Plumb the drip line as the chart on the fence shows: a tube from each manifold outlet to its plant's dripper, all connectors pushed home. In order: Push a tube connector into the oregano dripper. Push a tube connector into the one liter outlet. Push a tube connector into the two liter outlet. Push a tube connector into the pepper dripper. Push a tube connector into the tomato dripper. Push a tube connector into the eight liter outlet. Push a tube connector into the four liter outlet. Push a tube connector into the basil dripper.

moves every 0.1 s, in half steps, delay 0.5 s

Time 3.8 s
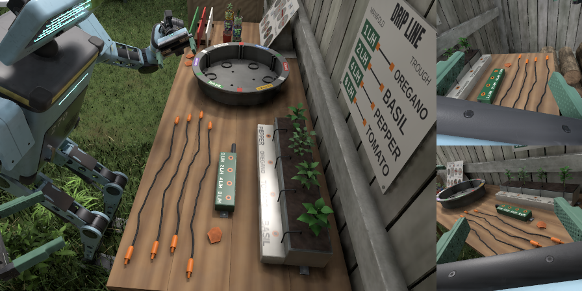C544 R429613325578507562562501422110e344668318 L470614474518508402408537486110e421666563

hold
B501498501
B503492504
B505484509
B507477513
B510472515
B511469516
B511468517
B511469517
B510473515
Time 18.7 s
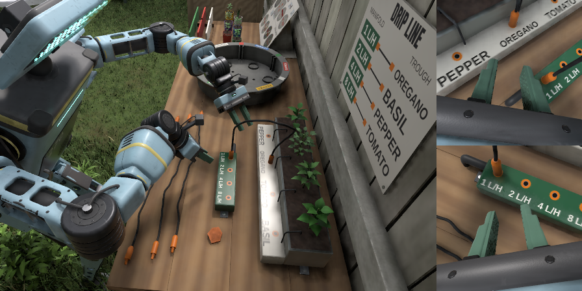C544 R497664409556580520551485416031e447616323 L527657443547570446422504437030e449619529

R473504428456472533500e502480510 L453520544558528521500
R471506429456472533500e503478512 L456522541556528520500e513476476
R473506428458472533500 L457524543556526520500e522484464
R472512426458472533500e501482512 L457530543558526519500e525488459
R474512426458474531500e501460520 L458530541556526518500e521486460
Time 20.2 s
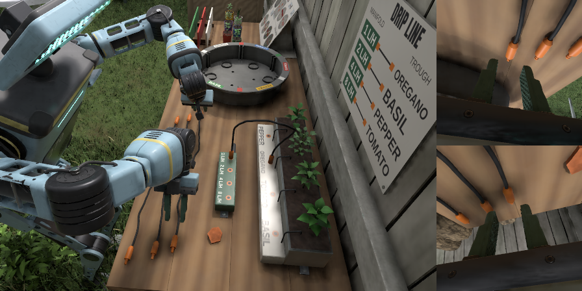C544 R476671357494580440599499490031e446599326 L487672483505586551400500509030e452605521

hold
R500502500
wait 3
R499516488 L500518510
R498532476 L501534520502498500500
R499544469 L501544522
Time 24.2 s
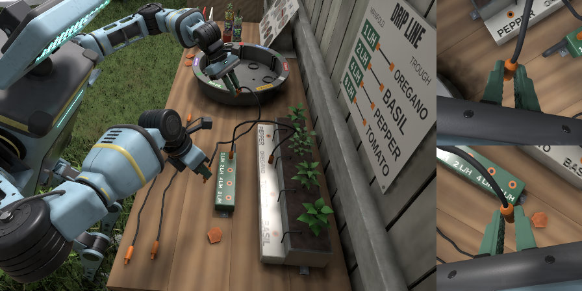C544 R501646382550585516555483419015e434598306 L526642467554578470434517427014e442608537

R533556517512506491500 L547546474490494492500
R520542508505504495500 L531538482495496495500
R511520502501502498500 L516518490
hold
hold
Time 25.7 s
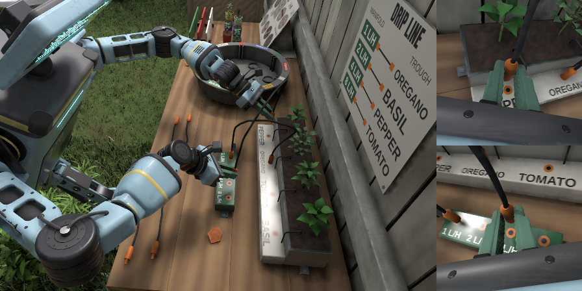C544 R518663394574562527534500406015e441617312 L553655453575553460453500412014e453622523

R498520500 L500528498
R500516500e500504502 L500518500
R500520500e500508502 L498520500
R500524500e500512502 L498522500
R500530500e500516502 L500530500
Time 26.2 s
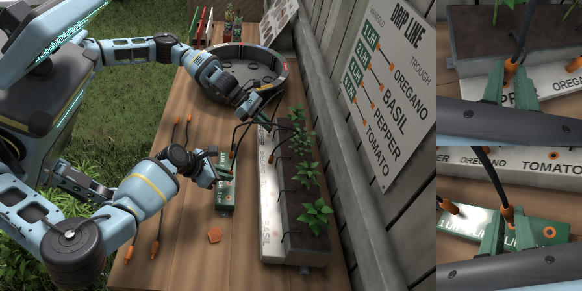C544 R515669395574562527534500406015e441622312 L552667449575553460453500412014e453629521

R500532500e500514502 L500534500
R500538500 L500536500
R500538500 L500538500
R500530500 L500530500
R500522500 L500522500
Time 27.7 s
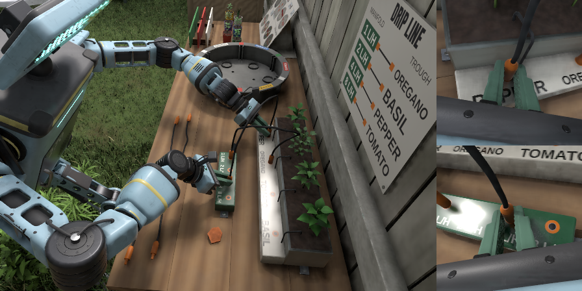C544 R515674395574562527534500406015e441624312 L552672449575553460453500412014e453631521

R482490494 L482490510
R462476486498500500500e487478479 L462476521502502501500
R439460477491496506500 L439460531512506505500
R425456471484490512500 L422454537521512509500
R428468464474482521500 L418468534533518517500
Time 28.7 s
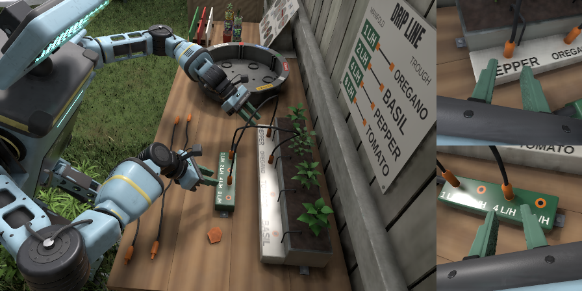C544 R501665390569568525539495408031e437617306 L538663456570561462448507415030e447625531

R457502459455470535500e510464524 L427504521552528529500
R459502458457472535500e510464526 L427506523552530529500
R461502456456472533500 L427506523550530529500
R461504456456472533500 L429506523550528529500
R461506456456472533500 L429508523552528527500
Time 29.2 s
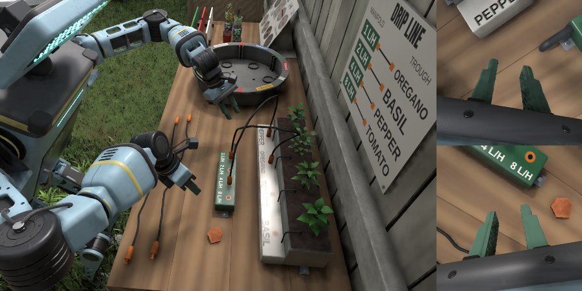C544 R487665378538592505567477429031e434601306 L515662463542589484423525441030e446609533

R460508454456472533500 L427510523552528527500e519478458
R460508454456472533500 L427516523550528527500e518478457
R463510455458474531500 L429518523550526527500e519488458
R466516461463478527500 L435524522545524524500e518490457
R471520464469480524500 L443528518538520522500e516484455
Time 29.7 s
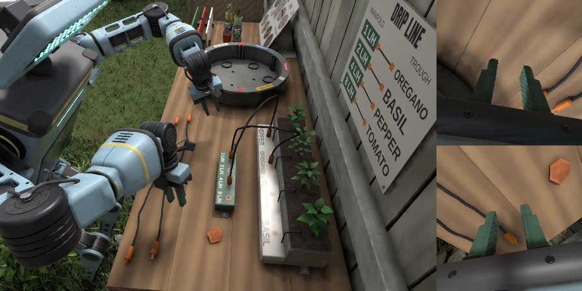C544 R477665368513596477587478456031e437595311 L498664469520597516407524472030e449603527

R477520473477486518500 L456526515528516516500e513488460
R483518481484490512500 L469524509519510510500
R491512490491494506500 L482516504510506506500
L494506501
hold
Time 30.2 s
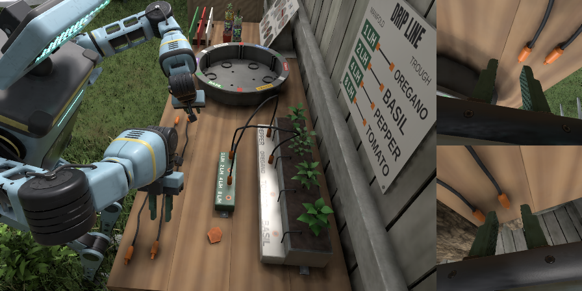C544 R467668356497583444598493484031e441594319 L480669475508585552400507503030e453599517

hold
R497516486 L501516514500498500500
R498532474500502502500 L502534526
R498542467 L504544532498498499500
R499542469 L505542530498498499500
R496540476 L502538524
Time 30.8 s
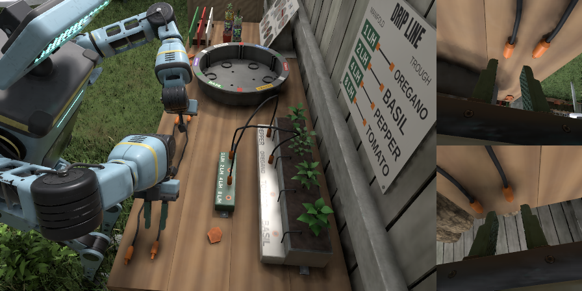C544 R464671352495577436600500491031e443596322 L474673477506578562401500510030e455598511

R498532484 L502530516
R498518492 L500518508
hold
L500500500
R500500500500500500470 L500500500500500500470
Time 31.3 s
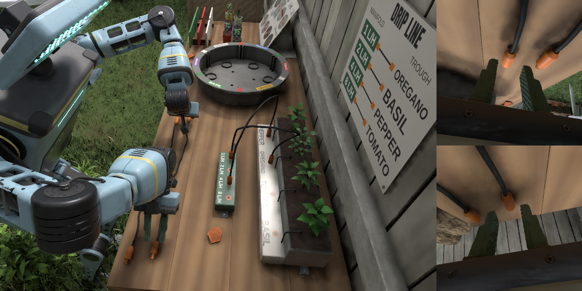C544 R463680346493577436599501490031e443602317 L475682483505579561400500509030e455604516

hold
hold
hold
hold
hold
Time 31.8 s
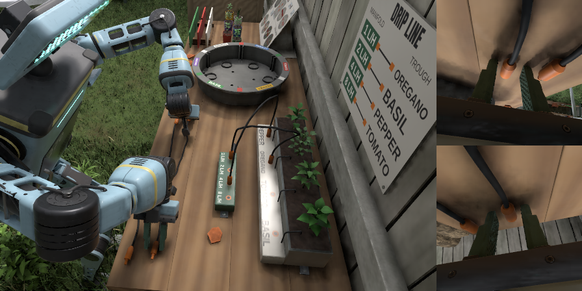C544 R463684344493577436600500490031e443603317 L475685485505579561400500509030e455605517

R509482502505502497500e492482494 L503480487495496495500
R520462508515506492500 L508460471487490491500
R538448514524510488500 L514446447478482485500
R552446519531514484500 L520446427469476481500
R567448523538516479500 L525450408463472476500e501476485
R576454527546518477500 L527456397459470473500e503478479
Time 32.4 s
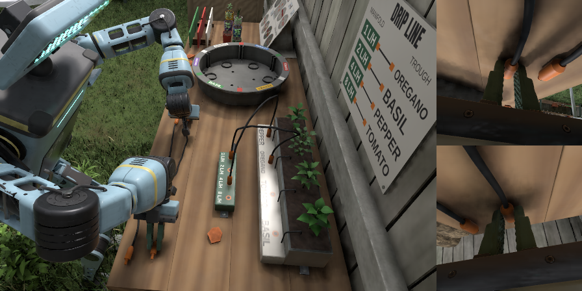C544 R463684344493577436600500490015e443603317 L475685485505579561400500509014e455605517

R581460528548520476500 L528464393459470473500e506484474
R583464530546520477500 L532468392459468473500
R585468529545520475500 L531474390458468471500
R585472529547520474500e490514482 L532478392456468471500
R587474529547518474500 L533478389456470471500
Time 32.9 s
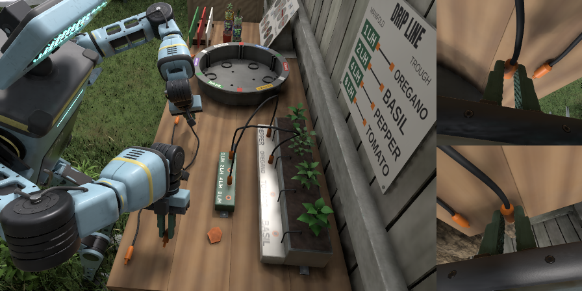C544 R477670349500592460597490477015e435597308 L480671466510591540403517486014e454598514

R590474532547518474500 L535480389458470471500
R592478534545520475500 L536484391458468471500
R595476537548520476500 L540484392458468471500
R601478544548520476500 L542486393458468471500e512514440
R606482549545520475500 L545488395458468471500e511518434
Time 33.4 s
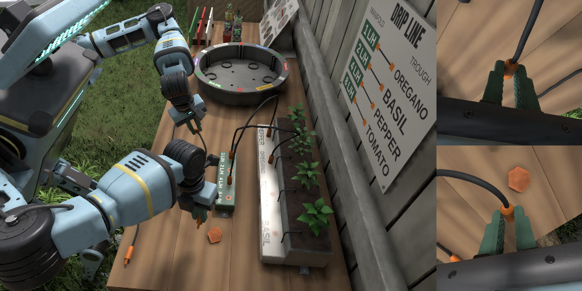C544 R497662356515599497589485456015e433599304 L487664440525596512417528453014e457597507

R606490555542518478500 L550494398458468469500e510530432
R602498558536514479500 L555500403460470470500e509536426
R587506555527512485500e539534559 L559510418465474473500
R569510547518508490500e535524560 L557516435472478478500
R548508538511504493500 L546518458480486486500
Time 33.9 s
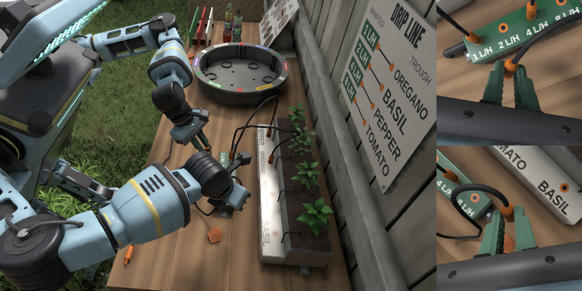C544 R522655365539586533576490436015e436607305 L498659411550586488443522421014e460600493

R532514529507502496500 L534522480490492492500
R516510517 L521514495495496495500
R504504507
hold
L498502500
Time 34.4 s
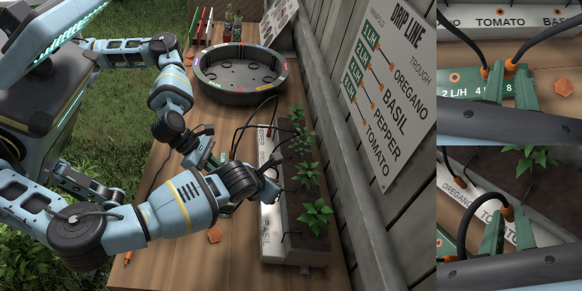C544 R548654379556566550566500425015e447617321 L513660386573564478470502405014e462611472

L500502500
hold
hold
hold
R489516507 L493508496
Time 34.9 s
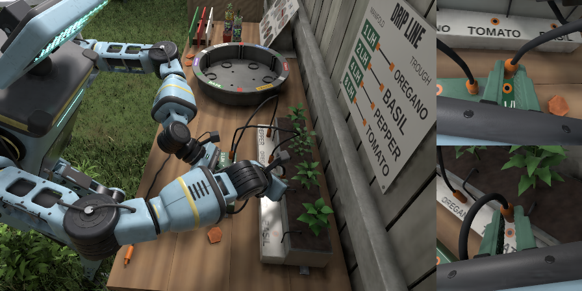C544 R551656382557564551566501425015e448619324 L517663384576561478473499404014e462613471

R480534511 L487520491
R481550509 L487528491
R489552505 L493530496
R495542503 L498526499
R499526502 L500522498
R500520500 L500518500
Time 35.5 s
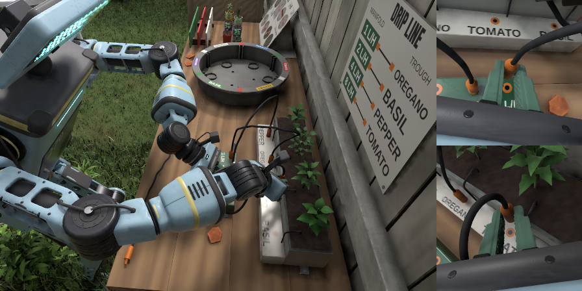C544 R549658383557564551566501425015e447620323 L516664384576562478472499404014e462615470

R500520500 L500520500
R500526500 L500522500
R499530502 L500528500
R499534502 L500532500
R499538502499500502500 L500536500
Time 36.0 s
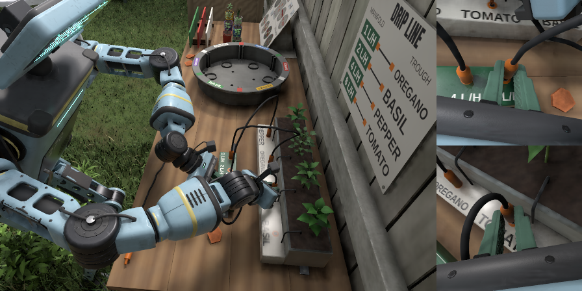C544 R547668384557564551566501425015e447625322 L514671383576562478473499404014e462619468

R499538502 L502534500
R499532502
R500524502 L500522500
R499514502 L500512500
R499506502 L500504500
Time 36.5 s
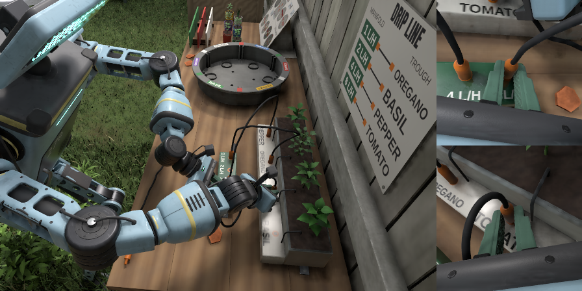C544 R547671384559562551566500424015e446627322 L514674383577560478473499404014e461622468

R499500502 L500498500
R499498502 L500496500
hold
hold
R499500502500500502516 L500496500500500498516
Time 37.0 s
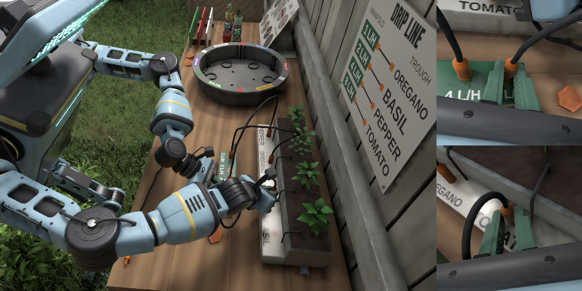C544 R547672384559562551565500424015e446627322 L514675383577560478473499404014e461622468

R496498501 L496496501
R482488486 L479484505500500500500
R465476467 L458474514503502503500e504470516
R442462448498498500500 L436460524510508506500e504450532
R426454438496496501500 L422456537519514512500
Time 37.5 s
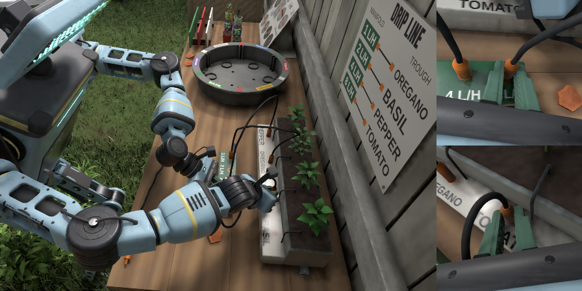C544 R547672384558564550566500424015e447626322 L514675383575562478473499404014e461621468

R413450426495496503500 L425468557531524519500
R403456422493496506500e421460412 L436488577541532527500
R398460424485494508500 L447498589546534530500
R389468430477488514500 L452502592546536530500
R381480442464482521500 L454502593546536530500
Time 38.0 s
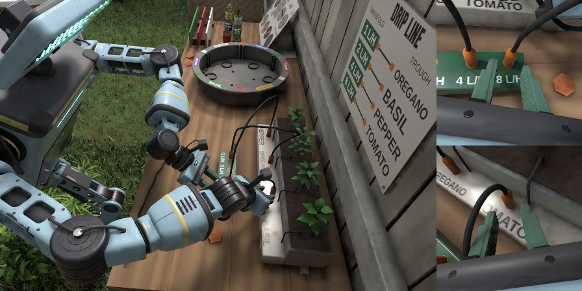C544 R538666376557565550566500425030e438620308 L504668386573564478469503405030e462612474

R378496455455478525500 L457504595547534532500e488466546
R385506468449476529500 L457504595547534532500
R394512478445474529500e497462505 L457504597546536530500
R402516486445474529500e514462517 L458506598546536530500
R407518489445476529500e524464525 L460506600547534532500
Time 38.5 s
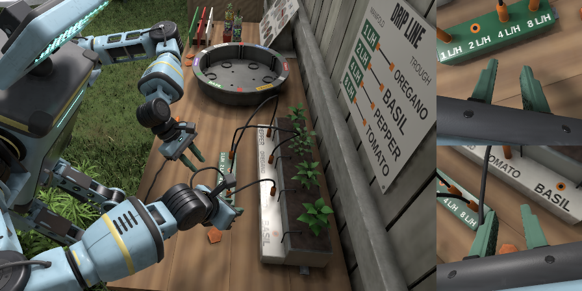C544 R514656358551573545570495428031e421612291 L490665405553584487443523421030e461603488

R409520491446476531500 L460506600547534532500
R409522491448476531500 L461508602546536530500
R407526491447476529500 L459512606546536530500
R410530493447476529500e545480543 L459516604546534528500
R418536493451478526500e551486552 L463520597541530527500
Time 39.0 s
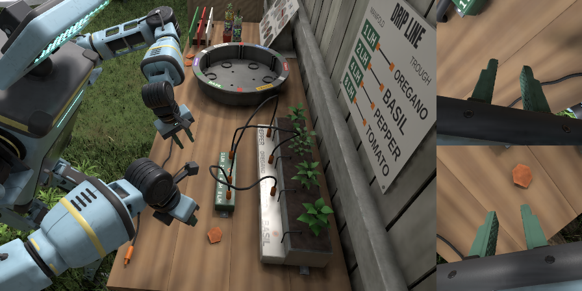C544 R482657350522597510586485452031e417601290 L477665433525596515413529461030e458595500

R429540494460482522500e546496547 L469522586536526522500
R446538496471486517500 L476522565526518516500
R460530497480490513500 L482520545519512512500
R481518498 L491512523510506506500
R494508499
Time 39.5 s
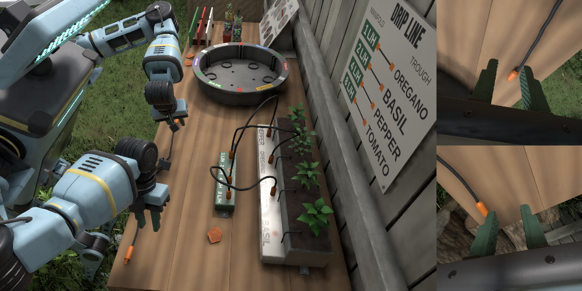C544 R460663348501595470596491475031e425597297 L467668457512589544401515496030e456595506

hold
hold
R500518492 L503516514e499504504
R498536482 L505532528e497512515
R497546478 L505542532e498520517
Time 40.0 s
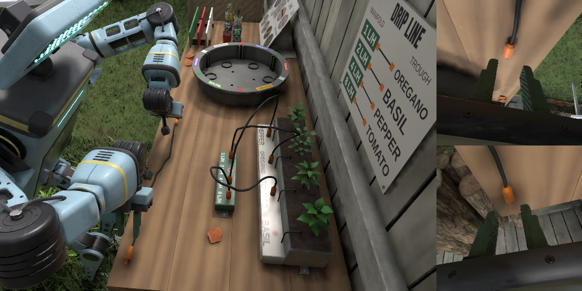C544 R448671347494585447599500488031e433598305 L462673472509579561401500514030e456598509

R497546478500502500500 L505544530
R498538482 L504538524
R499528486 L502530516500500500500
R498516492 L502518508
R500506498
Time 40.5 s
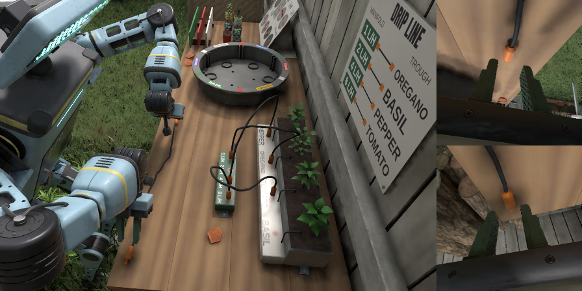C544 R447676344493585447599500487031e433600304 L462677476508579561401500513030e456599511

hold
R500500500500500500470 L500500500500500500470
R500500500
hold
hold
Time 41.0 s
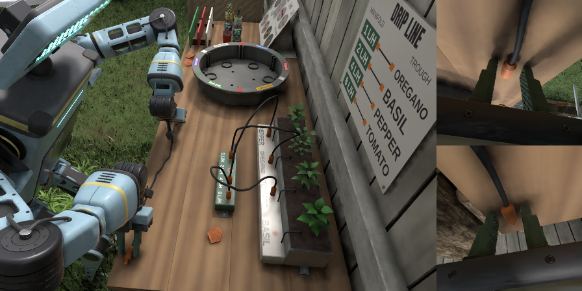C544 R447684340493585447599500486031e432605302 L463685481508579561401500513030e456604514

hold
hold
R506478501503502497500 L503476493495496497500
R516452500509506494500 L509448486490492494500
R533426502517512486500 L517424469481484488500
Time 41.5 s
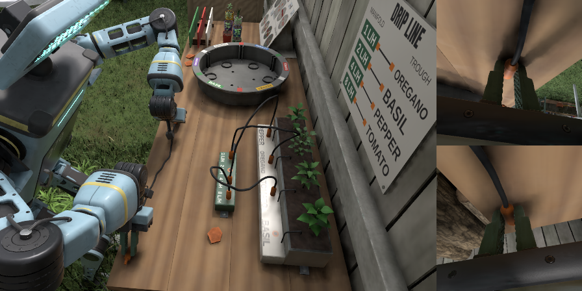C544 R447684340493585447599500486015e432605302 L463685481508579561401500513014e456604514

R550416503526518479500e448462463 L528412454471476482500
R570414502535522473500 L539412437463470476500
R585420502540526468500 L544424428459468473500
R593430503541528466500 L547438423456466471500e489474505
R597438504543528465500 L549446422454466470500e492480500
R597448504543528465500 L551454422454466470500e497490497
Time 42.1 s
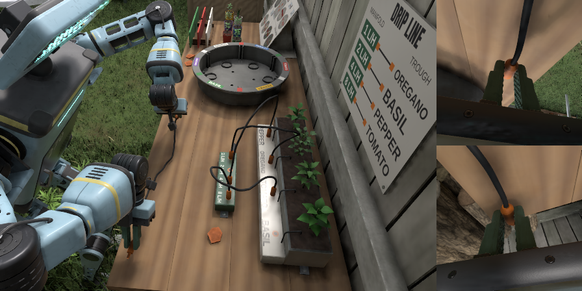C544 R453670341498591459597493478014e424599296 L467670474509586551400510501014e452596518

R597452502543530465500 L551460422454466470500e501494494
R599458501543530465500 L553466422456466469500
R601464503543528463500 L553470422456466469500
R605470502543528463500e499514496 L555476421454466472500
R610476505543528465500 L560482424454466470500
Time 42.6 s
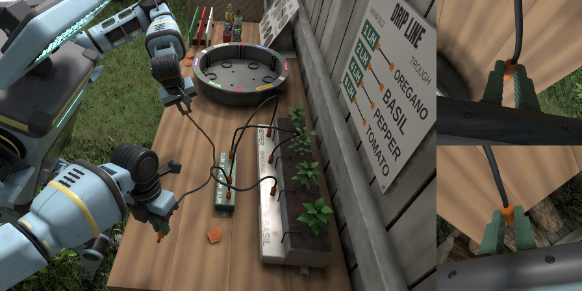C544 R475653342518598490585480452014e415598289 L478655456521595522410527467014e450590518

R619486509543528465500 L564490423454466470500
R624502512543528465500 L566502425456466469500
R627520515539526466500 L573522425456466469500
R620538521532522472500e558536536 L576544431458468471500e531556447
R600550523524516480500e557534542 L568562447468476477500e526560453
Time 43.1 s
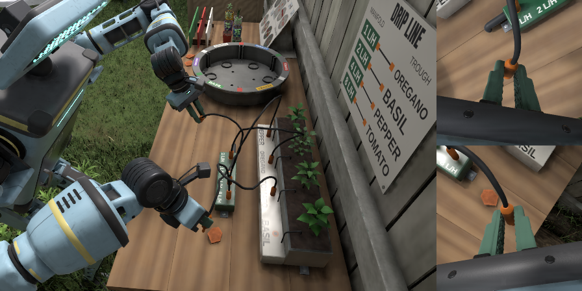C544 R502643342549585518561481423015e412602287 L493646435544590493435527429014e451590514

R579554522515510486500 L555568464477484483500
R554548518508506492500 L539562481487490489500
R534536514505504497500 L524546488492494494500
R514522509 L509526496
R503510505 L502510500
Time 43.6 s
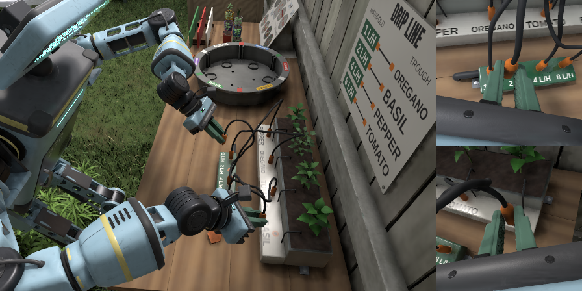C544 R534646345575559529538496408015e423610292 L512651416570569479465507406014e458600503

hold
hold
hold
hold
hold
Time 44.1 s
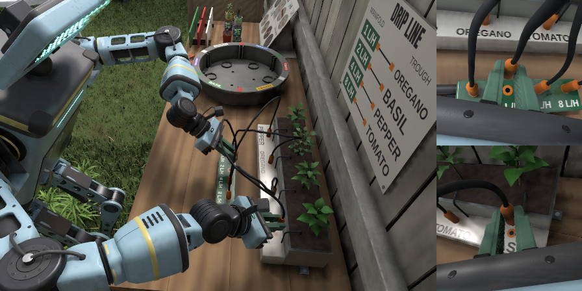C544 R545655348580553529534500406015e432616300 L519663412576561478472500404014e462612497

hold
hold
hold
hold
hold
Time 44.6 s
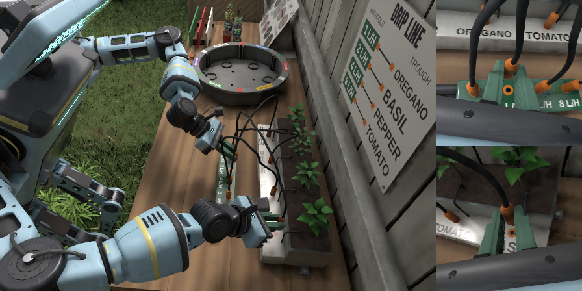C544 R545656349579553529534500406015e432616300 L519663412576562478472500404014e462612497

hold
hold
hold
hold
hold
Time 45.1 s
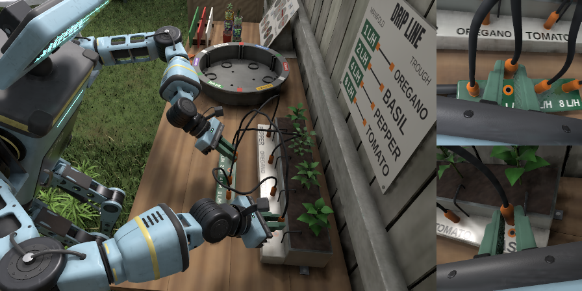C544 R545656349579554529534500406015e432616300 L519663412576562478472500404014e462612497

hold
hold
hold
R501516506 L490510494
R503534514 L483518490
